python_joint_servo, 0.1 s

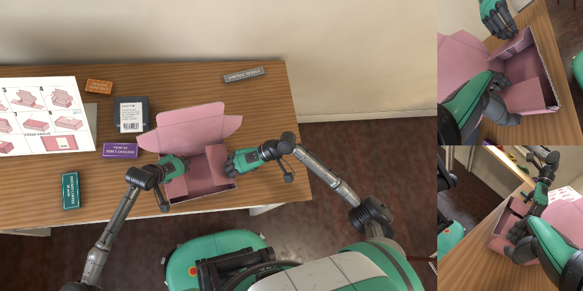R joints 32 37 -41 102 83 -73 -52, 396 -55 89, -7 13 -99, -1 99 13, 13, tips 15 36 122, 21 65 123, 4 63 122, -13 63 121, -28 67 109. L joints 28 51 -39 107 71 -60 -38, 438 162 67, 6 5 -100, -35 94 2, 76, tips 14 -4 124, 22 -90 125, 4 -99 125, -12 -92 121, -28 -91 109. Torso joints 301. Base. Camera 203 191 1105, 28 -19 -94, -23 -97 13
right.servo_j([0.559, 0.642, -0.720, 1.781, 1.440, -1.271, -0.905])
right.gripper.move(0.013)
right.move_thumb(0.015, 0.036, 0.122)
right.move_index(0.021, 0.065, 0.123)
right.move_middle(0.004, 0.063, 0.122)
right.move_ring(-0.013, 0.063, 0.121)
right.move_little(-0.028, 0.067, 0.109)
left.servo_j([0.486, 0.888, -0.687, 1.863, 1.244, -1.054, -0.668])
left.gripper.move(0.076)
left.move_thumb(0.014, -0.004, 0.124)
left.move_index(0.022, -0.090, 0.125)
left.move_middle(0.004, -0.099, 0.125)
left.move_ring(-0.012, -0.092, 0.121)
left.move_little(-0.028, -0.091, 0.109)
torso.move(0.301)
base.move(0.000, 0.000, 0.000)

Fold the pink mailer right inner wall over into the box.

right.servo_j([0.567, 0.639, -0.735, 1.764, 1.423, -1.286, -0.901])
right.gripper.move(0.000)
right.move_thumb(0.019, 0.062, 0.110)
right.move_index(0.020, 0.052, 0.120)
right.move_middle(0.004, 0.060, 0.122)
right.move_ring(-0.012, 0.066, 0.122)
right.move_little(-0.027, 0.067, 0.109)
left.servo_j([0.491, 0.883, -0.689, 1.858, 1.243, -1.058, -0.666])
left.gripper.move(0.073)
left.move_thumb(0.016, -0.007, 0.124)
left.move_ring(-0.013, -0.092, 0.122)
